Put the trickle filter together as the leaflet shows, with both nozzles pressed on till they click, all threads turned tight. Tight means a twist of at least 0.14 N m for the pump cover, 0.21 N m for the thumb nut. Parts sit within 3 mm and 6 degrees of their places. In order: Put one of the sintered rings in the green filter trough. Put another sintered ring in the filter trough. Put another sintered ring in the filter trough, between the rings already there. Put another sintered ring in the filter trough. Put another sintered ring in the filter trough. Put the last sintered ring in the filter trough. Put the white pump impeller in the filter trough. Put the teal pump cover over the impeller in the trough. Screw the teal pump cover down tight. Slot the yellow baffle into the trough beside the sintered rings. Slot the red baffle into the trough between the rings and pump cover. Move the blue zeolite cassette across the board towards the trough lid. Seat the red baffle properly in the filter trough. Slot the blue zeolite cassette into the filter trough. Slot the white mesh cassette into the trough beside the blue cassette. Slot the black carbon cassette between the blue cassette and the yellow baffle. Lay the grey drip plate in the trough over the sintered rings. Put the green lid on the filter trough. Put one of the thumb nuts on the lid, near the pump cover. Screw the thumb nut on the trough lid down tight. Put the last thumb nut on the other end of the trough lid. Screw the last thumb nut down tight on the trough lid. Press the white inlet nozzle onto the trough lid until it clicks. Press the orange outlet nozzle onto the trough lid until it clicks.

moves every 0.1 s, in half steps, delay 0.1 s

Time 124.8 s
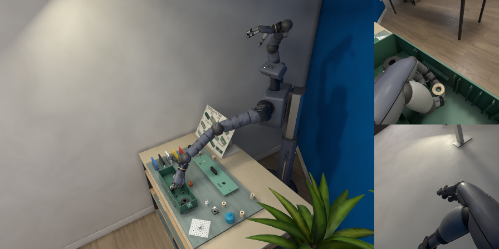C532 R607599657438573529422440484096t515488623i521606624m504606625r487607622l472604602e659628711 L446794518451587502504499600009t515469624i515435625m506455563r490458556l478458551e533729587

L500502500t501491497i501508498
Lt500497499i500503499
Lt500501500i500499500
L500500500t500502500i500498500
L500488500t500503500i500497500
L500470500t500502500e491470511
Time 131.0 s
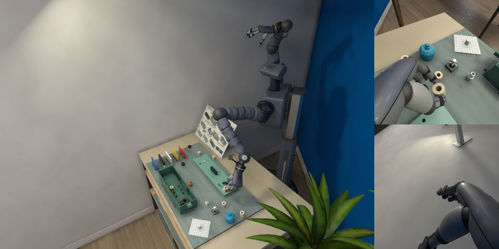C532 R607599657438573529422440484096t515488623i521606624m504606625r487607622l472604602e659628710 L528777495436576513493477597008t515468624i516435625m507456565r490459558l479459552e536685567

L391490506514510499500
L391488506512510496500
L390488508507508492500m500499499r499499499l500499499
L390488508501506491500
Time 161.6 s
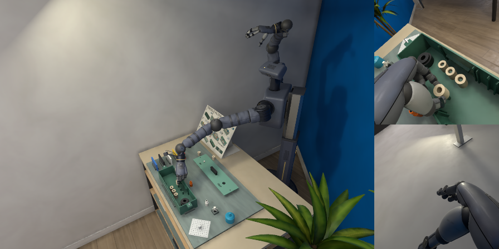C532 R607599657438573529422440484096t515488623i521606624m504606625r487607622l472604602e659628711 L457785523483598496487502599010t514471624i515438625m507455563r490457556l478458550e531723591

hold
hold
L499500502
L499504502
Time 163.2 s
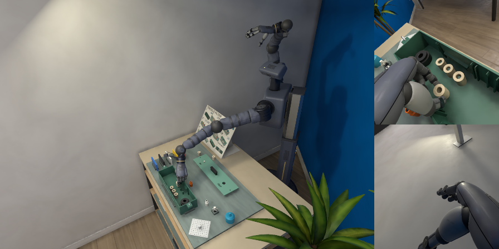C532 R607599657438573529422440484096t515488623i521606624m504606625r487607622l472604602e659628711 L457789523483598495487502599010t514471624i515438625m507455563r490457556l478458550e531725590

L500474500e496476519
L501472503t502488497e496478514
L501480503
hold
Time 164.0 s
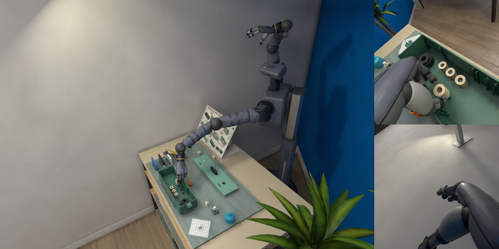C532 R607599657438573529422440484096t515488623i521606624m504606625r487607622l472604602e659628711 L457784523482598496487502599010t515472624i515438625m507455563r490457556l478458550e531721592

L520474463500516500500
L531482437500528500500
L538502425500534500500
L533520438498528499500
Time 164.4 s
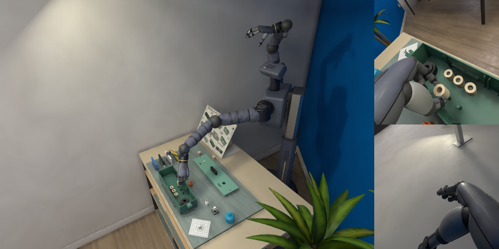C532 R607599658438573529422440484096t515488623i521606624m504606625r487607622l472604602e659628711 L463781512482598499505502600010t515472624i515438625m507455563r490457556l478458550e530715591

L519530465498516499500
L506522487
L501508498500502500500e500496493
hold
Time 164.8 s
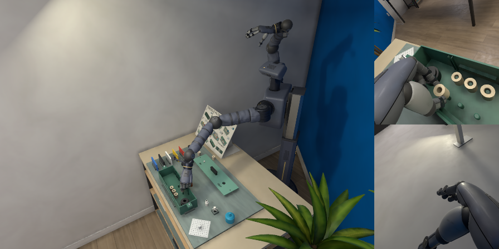C532 R607599657438573529422440484096t515488623i521606624m504606625r487607622l472604602e659628711 L465786507482598500512502599010t515472624i515438625m507455563r490457556l478458550e530715588

hold
L503504499
L503510499
L502512501
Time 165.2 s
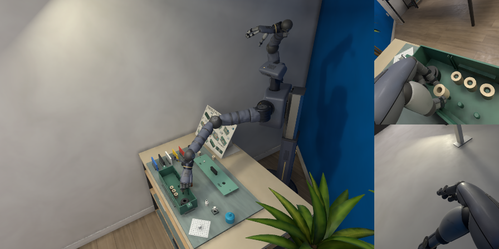C532 R607599657438573529422440484096t515488623i521606624m504606625r487607622l472604602e659628710 L466786507482598500513502599010t515472624i515438625m507455563r490457556l478458550e530714588

L500510500
L500508500501500498500
L500506500500500496500
L497504501498504492500
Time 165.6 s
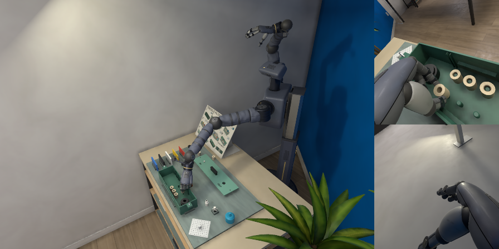C532 R607599657438573529422440484096t515488623i521606624m504606625r487607622l472604602e659628710 L466788507483599501513502599010t515472624i515438625m507455563r490457556l478458550e530716587

L497506501498506487500
L497506501498508485500
L497506501497508482500
L500506500498506485500
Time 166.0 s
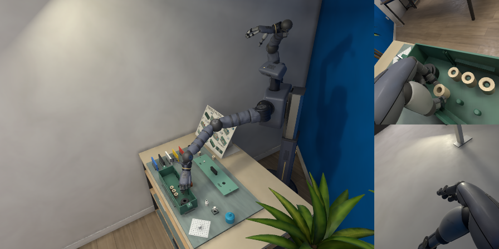C532 R607599657438573529422440484096t515488623i521606624m504606625r487607622l472604602e659628710 L465790507495600499518502598010t515472624i515438625m507455563r490457556l478458550e531720584

L500506500497504489500
hold
hold
hold
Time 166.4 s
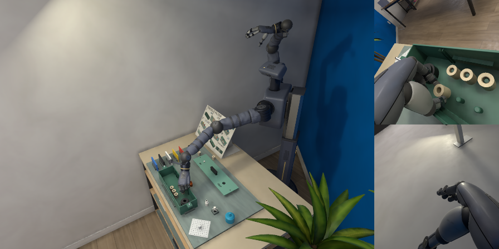C532 R607599657438573529422440484096t515488623i521606624m504606625r487607622l472604602e659628710 L465791507500600498520502598010t516472624i515438625m507455563r490457556l478458550e531722582

L500498500t500494499i501507498
L500498500500502500500t499500500i500501500
Lt500501500i500498500
L499496502t500502500i500497500
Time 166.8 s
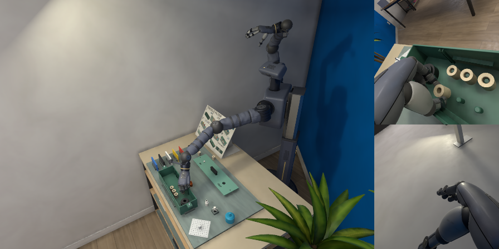C532 R607599657438573529422440484096t515488623i521606624m504606625r487607622l472604602e659628710 L465790507500600498521502598012t515473624i515437625m507455563r490457556l478458550e531721582

L501476503t500503500i500497500
L501450505
L506424518503500502500t500501500i500498500m500501502r500501501l500501501e492432537
L513412536508504502500t500502500i500495500m500501505r500502504l501503503
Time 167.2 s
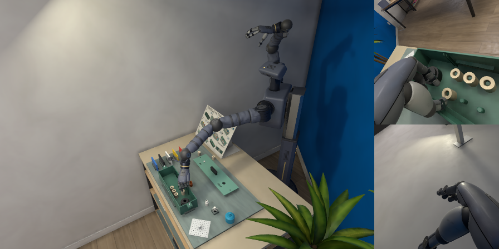C532 R607599657438573529422440484096t515488623i521606624m504606625r487607622l472604602e659628710 L466784508499600498521502598016t515475624i515434625m507455563r490457556l478458550e530718584

L522428565514520492500t500504500i500493500m500502507l500501504
L527456587518538483500m499501507r500501507l500501503
L526488595520554479500m499500506l501500505e511414539
L526508593518560478500r500500504l501501504e513424522
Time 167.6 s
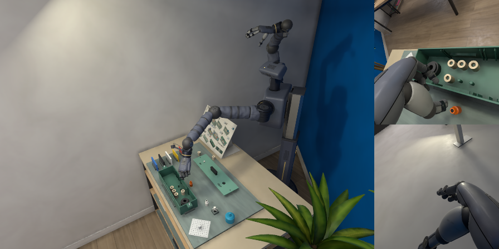C532 R607599657438573529422440484096t515488623i521606624m504606625r487607622l472604602e659628711 L470771523507599509539490592022t515479624i515427625m506457571r490459562l478460555e530699596

L522514576514554481500r500500502l501500504e511444509
L515512556509544485500r500500502l500500502e509462501
L511512547507538488500
L511510547506536490500
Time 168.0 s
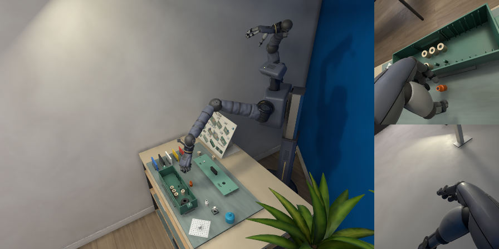C532 R607599657438573529422440484096t515488623i521606624m504606625r487607622l472604602e659628711 L476774539524596512569474568023t515479624i515426625m506457574r490459566l479461559e532685599

L513510548507538492500
L513508545506538494500m500500501
L514510543504536493500
L514510543504536493500
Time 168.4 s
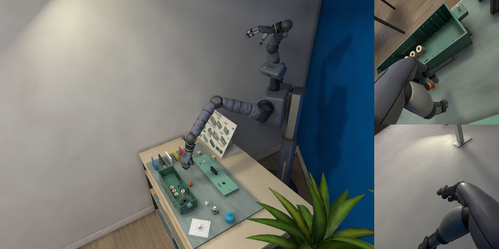C532 R607599657438573529422440484096t515488623i521606624m504606625r487607622l472604602e659628711 L478775548531595508582469548023t515479624i515426625m506457574r490459566l479461559e534681599

L513510545506538494500e509474489
L513508545505538496500e508478495
L514508543502538497500e506486506
L514508546502538497500e504492516
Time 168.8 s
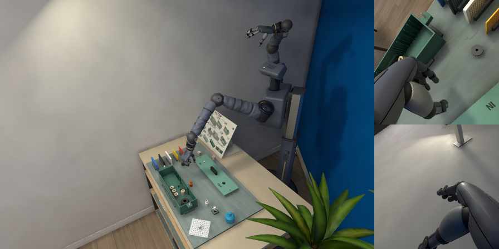C532 R607599657438573529422440484096t515488623i521606624m504606625r487607622l472604602e659628711 L481778558537593500591464519023t515479624i515426625m506457574r490459566l479461559e536675599

L514508546504538498500e504498521
L514508546504538498500e503500525
L515510544504540498500e502504527
L514510546504540500500e502506532
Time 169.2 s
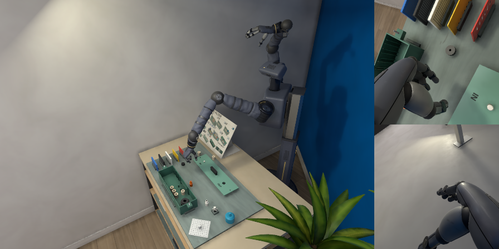C532 R607599657438573529422440484096t515488623i521606624m504606625r487607622l472604602e659628711 L484779568537592491592462492023t515479624i515426625m506457574r490459566l479461559e537675604

L514510546504538500500e504508535
L516508547503538499500e506508536
L516508547502538501500e506500525
L518510551504542505500
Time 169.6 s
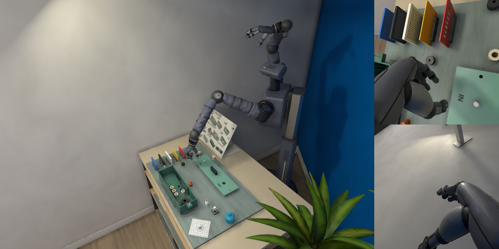C532 R607599657438573529422440484096t515488623i521606624m504606625r487607622l472604602e659628711 L487781576534593484587463469023t515479624i515426625m506457574r490459566l479461559e537676610

L525514567506554513500
L534518583507564523500e515458486
L534516586505562531500e519470511
L535514582500554535500e521496557
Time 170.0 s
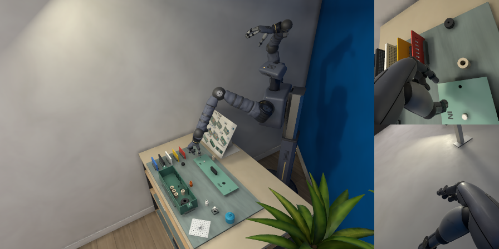C532 R607599657438573529422440484096t515488623i521606624m504606625r487607622l472604602e659628711 L492785591514597478571475435023t515479624i515426625m506457574r490459566l479461559e540670610

L531514572493546538500e526518595
L523514558491538539500e527530598
L516510540490528532500e519522561
L509504517494514517500
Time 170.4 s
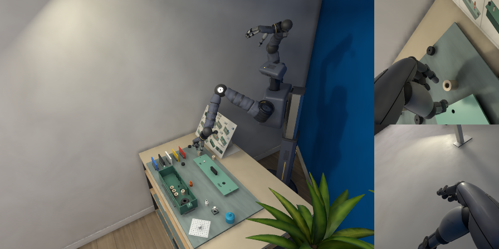C532 R607599658438573529422440484096t515488623i521606624m504606625r487607622l472604602e659628711 L497788606478594473551488415023t515479624i515426625m506457574r490459566l479461559e546673629

hold
hold
hold
L496512502501502498500
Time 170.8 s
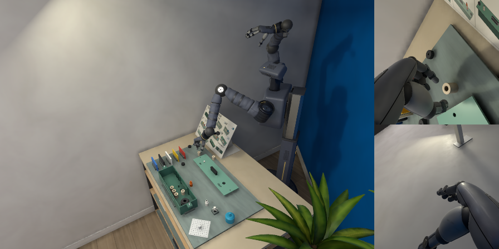C532 R607599657438573529422440484096t515488623i521606624m504606625r487607622l472604602e659628711 L497788606476593473550488414023t515479624i515426625m506457574r490459566l479461559e547674630

L493524503
L493528500
L496524500t500496500i500504500e494528510
L499522502t500495500i500505500
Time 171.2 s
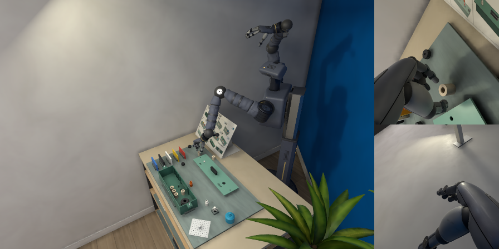C532 R607599657438573529422440484096t515488623i521606624m504606625r487607622l472604602e659628711 L496793607476593474549488414022t515479624i515427625m506457574r490459566l479461559e544679630

L501518503i500505500
L502512501500502500500t500496500i500505500
L500504500500504500500t500496500i500505500
Li500505500
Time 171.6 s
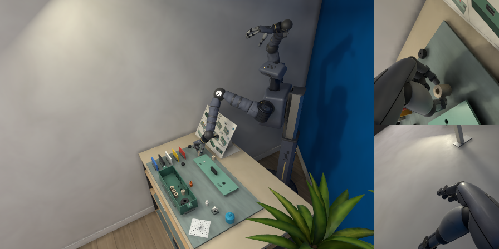C532 R607599657438573529422440484096t515488623i521606624m504606625r487607622l472604602e659628711 L496795607476593474548488413013t515473624i516433626m506457574r490459566l479461559e544682631

Lt500496500i500505500
Lt500499500i500502500
Lt500495498i500505498m500500499r500500499l500500499
L500496500t500491497i501509497m500500497r500500497l501500497
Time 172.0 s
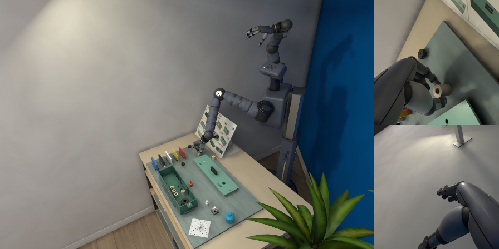C532 R607599657438573529422440484096t515488623i521606624m504606625r487607622l472604602e659628711 L496795607476593474548488413011t515472625i515435626m506457574r490459566l479461559e544682631

L497478493
L493458484t501491498i501509498m500500497r500500497l501499497
L481448458500498500500t501491498m500500497r500500497e505482496
L469450432500496500500m500500497r500500497l500500498e497506498
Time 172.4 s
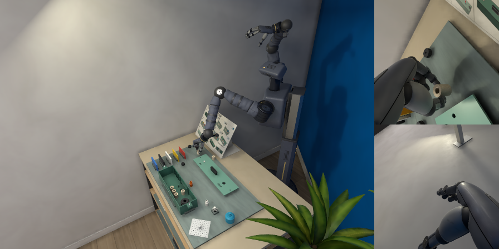C532 R607599657438573529422440484096t515488623i521606624m504606625r487607622l472604602e659628711 L494788603476593474548488413009t515471624i515436625m506456570r490459562l479460556e545678630

L459458417500494500500i501509497m500500497r500500497l500500498e482510475
L456466410500494500500m500500497r500500497l500500498e473502451
L455470405500494500500m500500497l500499498e471498436
L455472405500494500500t501490498m500500497r500499497l500499498e472504434
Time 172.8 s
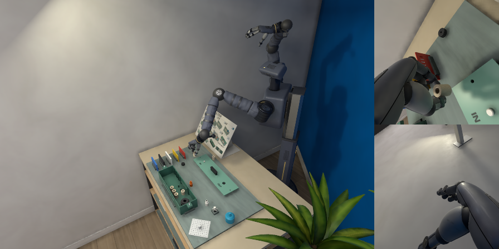C532 R607599657438573529422440484096t515488623i521606624m504606625r487607622l472604602e659628711 L486781587477593473551488415009t515471624i515437625m506456567r490460559l479460553e541679625

L455472405500494500500e475506433
L456474406500494500500t501489497i501510497m500499497l500499499e476510432
L455474408499492502500t501489497i502511497r499499499l500499499e479512431
L455474408499492502500t501488497i502512497e481516430
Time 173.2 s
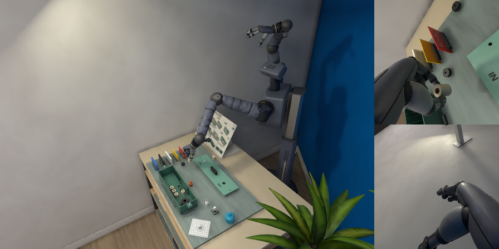C532 R607599657438573529422440484096t515488623i521606624m504606625r487607622l472604602e659628711 L475775564478594472556488418009t515470624i515436625m506455563r490458557l478458551e535681606

L455472405500494500500t501489497r499499499e485520428
L455472405500494500500e487524424
L455476405499494502500e489530421
L455484408499494502500e492538416
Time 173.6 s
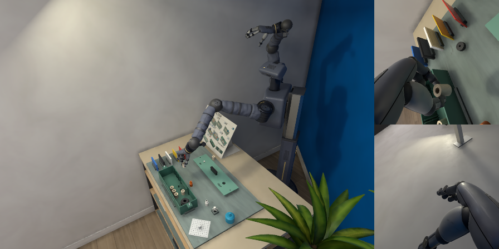C532 R607599657438573529422440484096t515488623i521606624m504606625r487607622l472604602e659628711 L466769543480594471560488421009t515470624i515436625m506455563r489458556l478458551e532686590

L457504409499494502500e495554408
L459530417499494502500e500570407
L469558439
L481576463501498503500
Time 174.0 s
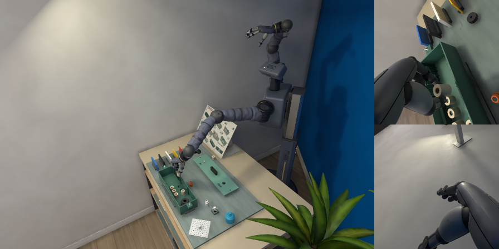C532 R607599657438573529422440484096t515488623i521606624m504606625r487607622l472604602e659628711 L458773527481593470563488423009t515470624i515436625m506455563r489458556l478458551e531696575

L490568485501498503500
L498548496
L500524504
L501508503
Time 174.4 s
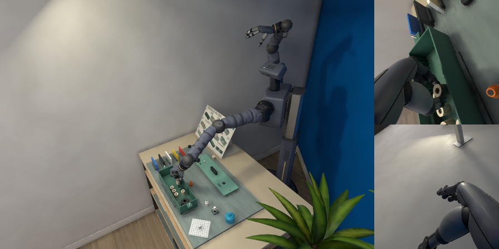C532 R607599657438573529422440484096t515488623i521606624m504606625r487607622l472604602e659628711 L457785524481593470564488424009t515470624i515436625m506455563r489458556l478458551e533710567

L499500502
hold
hold
L499506497505500499500
L499510495510500499500
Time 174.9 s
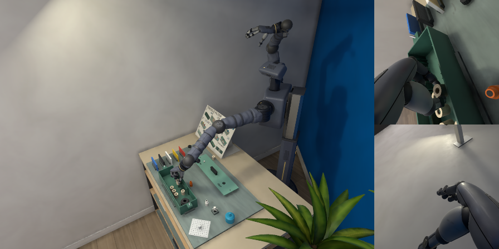C532 R607599657438573529422440484096t515488623i521606624m504606625r487607622l472604602e659628711 L456786524481594471563490423009t515470624i515436625m506455563r489458556l478458551e534712565

L501514494
L501516498
L500518500
L499516502e504526498
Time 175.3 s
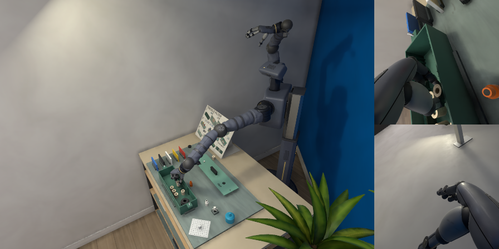C532 R607599657438573529422440484096t515488623i521606624m504606625r487607622l472604602e659628711 L456789523481595474564492423009t515470624i515436625m506455563r489458556l478458551e535715562

L501510503
hold
hold
hold
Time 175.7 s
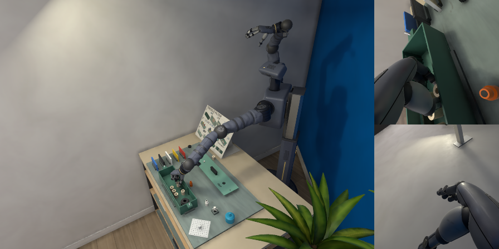C532 R607599657438573529422440484096t515488623i521606624m504606625r487607622l472604602e659628711 L456791523481595474564492423009t515470624i515436625m506455563r489458556l478458551e535718562

L500498500t501492498i501509497r500499500
Lt500497499i500503499r500499500
Lt500501500i500499500r500501500
L500496500t500502500i500498500r500501500
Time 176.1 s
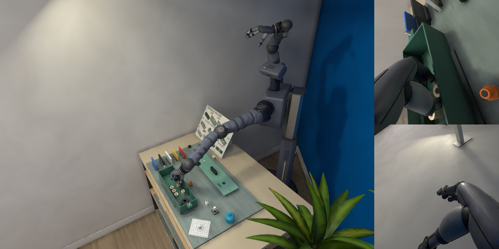C532 R607599657438573529422440484096t515488623i521606624m504606625r487607622l472604602e659628710 L456791523481595474564492423011t515471624i515435625m506455563r490457556l478458551e535718562

L502476501t500503500i500497500
L506454506
L522436522504502498500i500497500m500501503r500501502l500501502
L541430541505504496500t500504500i500496500m500501506r500501504l500501503
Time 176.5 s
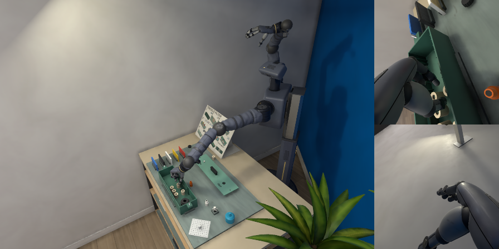C532 R607599657438573529422440484096t515488623i521606624m504606625r487607622l472604602e659628710 L458783525481595475563493423015t515474624i515432625m506456563r490459557l478458551e533710568

L562450561506506494500t500505500i500495500m500500506l501502506e483414583
L575476573507506492500i500496500m500500506r500501506l500501504e491424584
L580500576508506491500t500503500m500500505l500500503e497446578
L580514576509508489500m500501504r500500504l500500502e501464571
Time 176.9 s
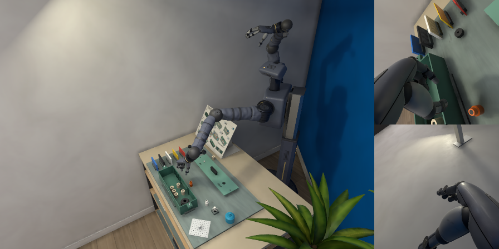C532 R607599657438573529422440484096t515488623i521606624m504606625r487607622l472604602e659628710 L470776538483597480560494420022t515478624i515427625m506456570r490460562l478460556e530697581

L580520576509508489500m500500502r500500502e505470566
L579520578509508489500m500500502r500500502e506474560
L581518579508508491500l501500501
L581518579508506491500
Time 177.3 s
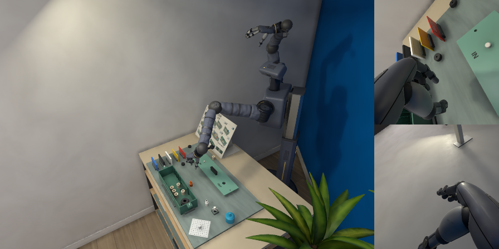C532 R607599657438573529422440484096t515488623i521606624m504606625r487607622l472604602e659628711 L487780554489598486555495417023t515480624i515427625m506457574r490460565l478460558e531689595

L579518578510506492500
L579520578511508490500l500501501e511486547
L580520576509508489500e513484541
L578518575508506491500
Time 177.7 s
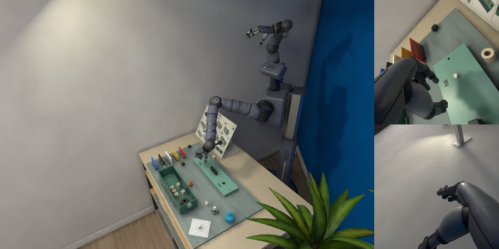C532 R607599657438573529422440484096t515488623i521606624m504606625r487607622l472604602e659628711 L507784573495600494550497414023t515480624i515427625m506457574r490460566l478461559e534685609

L575516573510506492500
L571516569510506492500
L556512555506506494500
L538508537503504495500e508496521
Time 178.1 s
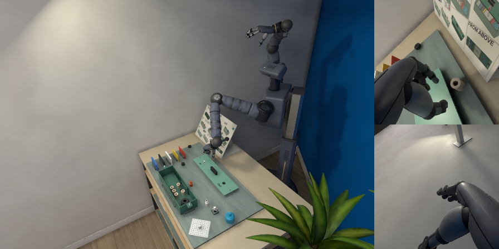C532 R607599657438573529422440484096t515488623i521606624m504606625r487607622l472604602e659628711 L520787586499600499547500412023t515480624i515427625m506457574r490460566l478461560e536684616

L519504519e504494505
hold
hold
hold
